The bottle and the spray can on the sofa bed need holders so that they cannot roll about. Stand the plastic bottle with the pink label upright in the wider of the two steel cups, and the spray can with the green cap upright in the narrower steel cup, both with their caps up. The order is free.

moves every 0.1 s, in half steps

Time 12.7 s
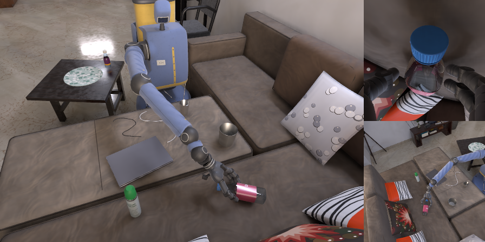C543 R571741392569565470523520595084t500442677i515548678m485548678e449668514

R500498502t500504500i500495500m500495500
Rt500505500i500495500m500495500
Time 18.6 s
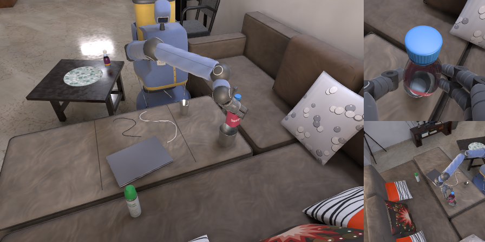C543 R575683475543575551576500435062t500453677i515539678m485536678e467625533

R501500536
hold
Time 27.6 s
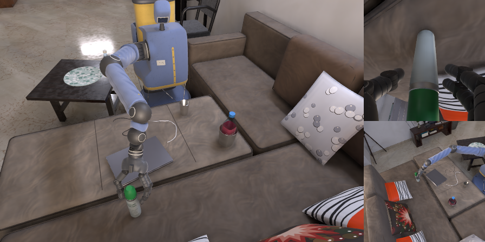C543 R452716369490582444598500483071t500452677i515546678m485546678e413642515

R499510490t500505500i500495500m500495500
Rt500505500i500495500m500495500
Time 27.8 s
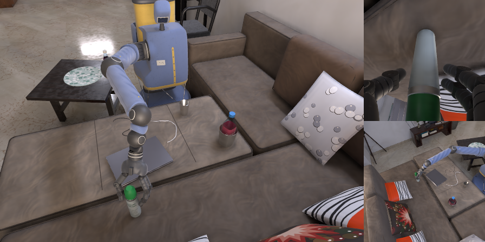C543 R452718368490582444599500483065t500455677i515544678m485543678e414644515

R500494502t500505500i500495500m500495500
Rt500505500i500495500m500495500
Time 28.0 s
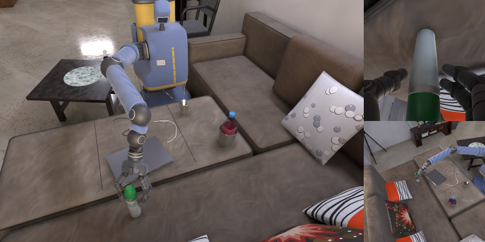C543 R452718368490582443599500483060t500458677i515541678m485540678e413644515

Rt500505500i500495500m500495500
Rt500505500i500494500m500495500
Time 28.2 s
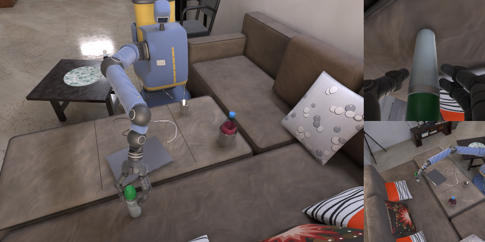C543 R452718368490582443599500483054t500461677i515538678m485537678e413644515

Rt500505500i500494500m500494500
Rt500505500i500494500m500494500
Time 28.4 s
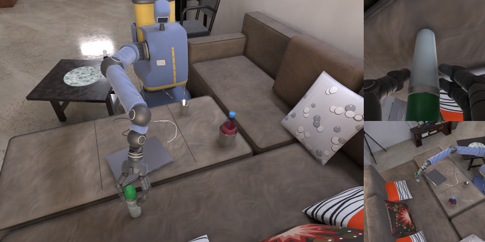C543 R452718368490582443599500483048t500464677i515534678m485534678e413644515

Rt500505500i500494500m500494500
Rt500501500i500499500m500494500
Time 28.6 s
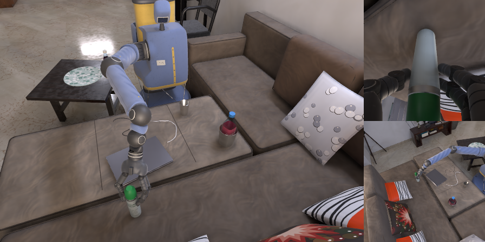C543 R452718368490582443599500483044t500465677i515533679m485531679e413644515

Rm500499500
Rt500509497i500493498m500494498
Rt500518494i500486496m500489496
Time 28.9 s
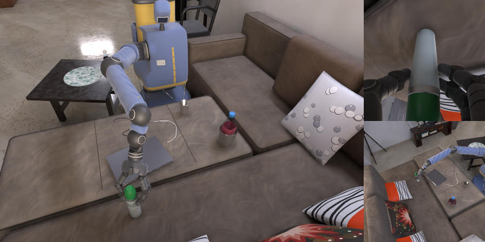C543 R452718368490582443599500483043t500466677i515532678m485530678e413644515

Rt500524492i500481495m500483495
Rm500484495
